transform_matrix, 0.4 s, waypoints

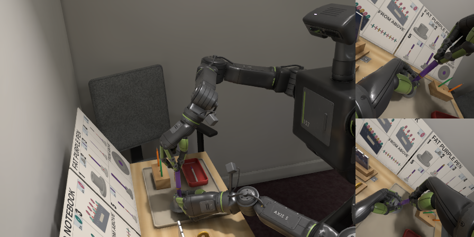R 559 4 156, 0 1 -100, 100 8 0, 0, tips 15 41 124, 23 50 126, 6 53 125, -10 41 66, -21 39 59. L 553 10 56, 33 -90 -27, -94 -34 -1, 0, tips 15 -39 123, 16 -61 124, 7 -45 63, -10 -43 56, -22 -42 51. Base. Camera 721 919 723, -17 -90 -41, -97 22 -7
right matrix: -0.081 0.997 0.002 0.559 0.997 0.081 0.006 0.004 0.006 0.003 -1.000 0.156; gripper: 0.000; thumb: 0.015 0.041 0.124; index: 0.023 0.050 0.126; middle: 0.006 0.053 0.125; ring: -0.010 0.041 0.066; little: -0.021 0.039 0.059
left matrix: 0.089 -0.939 0.332 0.553 -0.259 -0.344 -0.902 0.010 0.962 -0.005 -0.274 0.056; gripper: 0.000; thumb: 0.015 -0.039 0.123; index: 0.016 -0.061 0.124; middle: 0.007 -0.045 0.063; ring: -0.010 -0.043 0.056; little: -0.022 -0.042 0.051
base: 0.000 0.000 0.000

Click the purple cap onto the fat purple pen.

right matrix: -0.081 0.997 0.002 0.557 0.997 0.081 0.006 0.007 0.006 0.003 -1.000 0.149; gripper: 0.001; thumb: 0.016 0.049 0.122; index: 0.023 0.047 0.124; middle: 0.006 0.048 0.124; ring: -0.010 0.041 0.061; little: -0.020 0.040 0.055
left matrix: 0.089 -0.939 0.333 0.553 -0.260 -0.344 -0.902 0.010 0.962 -0.006 -0.274 0.056; thumb: 0.021 -0.077 0.101; index: 0.028 -0.011 0.088; little: -0.022 -0.042 0.050
